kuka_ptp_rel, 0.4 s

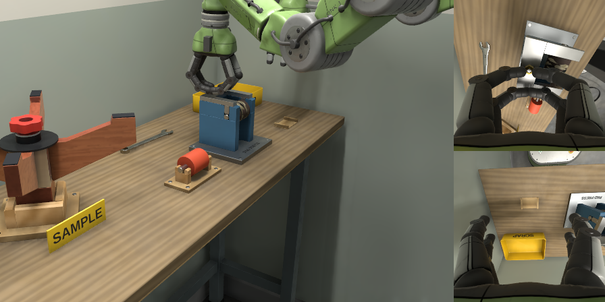R joints 6 -31 82 63 117 152 22, 441 -233 186, 0 0 -100, 3 100 0, 126, tips 18 -74 147, 18 74 147, -18 74 147, -18 -74 147. L joints -24 17 21 75 120 147 155, 520 5 129, 1 0 -100, -98 -18 -1, 7, tips 18 11 130, 18 -12 131, -18 -6 129, -18 5 129. Torso joints 781. Base. Camera -32 922 447, 45 -80 -39, -87 -50 3

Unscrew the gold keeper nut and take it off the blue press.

R: PTP_REL {A1 -0.03, A2 0.06, A3 -0.03, A4 -0.04, A5 -0.01, A6 0.00, A7 0.03}
L: PTP_REL {A1 0.35, A2 0.17, A3 0.43, A4 -0.88, A5 0.72, A6 -0.41, A7 -4.48}
L: GRIP(16.1)
L: SET_thumb({thumb_x -0.2, thumb_y 8.8, thumb_z 1.9})
L: SET_index({index_x 0.0, index_y -9.9, index_z 1.8})
L: SET_middle({middle_x 0.0, middle_y -9.6, middle_z 2.7})
L: SET_ring({ring_x 0.0, ring_y 9.5, ring_z 2.7})
